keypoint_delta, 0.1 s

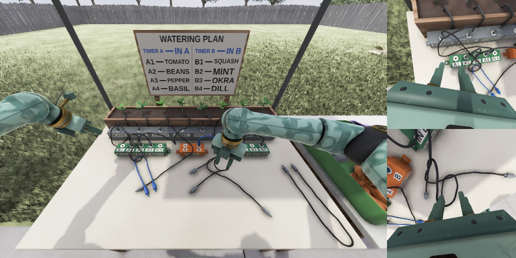R 119 456 285, -7 99 -10, 84 0 -54, 34. L -420 380 398, 16 87 47, 94 1 -34, 34. Base. Head 0 43. Camera 574, 0 68 73, 100 0 0

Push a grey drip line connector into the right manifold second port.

R486516502463488472462489456 L500500500 B500500500
